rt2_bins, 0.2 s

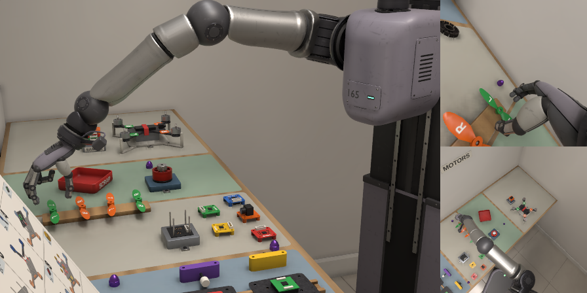R 642 -367 57, 0 0 -100, 96 -27 0, 51, tips 13 8 105, 20 72 106, 5 71 105, -9 34 56. Base. Camera 1031 735 523, -57 -76 -31, -80 60 -1

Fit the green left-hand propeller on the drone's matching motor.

0 129 128 118 128 128 128 156 128 132 128 128 123 128 128 123 128 128 128 128 128 128 128
